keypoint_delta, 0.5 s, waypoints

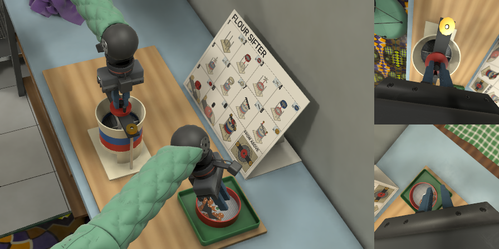R 181 1211 871, 46 88 -9, -19 0 -98, 20. L -89 1164 1145, 0 100 0, 91 0 41, 15. Base. Camera 1369, 6 73 68, 100 -7 0

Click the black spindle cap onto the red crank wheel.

R499500499500499497502500506 L500500501513499505486499492 B500500500
